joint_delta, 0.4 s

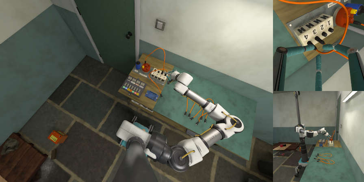R joints 84 42 -94 118 56 -54 47, 637 9 183, 45 43 -78, 63 47 62, 26, tips 0 -19 200, 17 10 200, -17 10 200. Torso joints 390. Base. Camera 43 19 1069, 32 18 -93, 47 -88 0

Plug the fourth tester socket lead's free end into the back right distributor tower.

R506502503507507493501499t500500500i500500500m500500500 B500500500
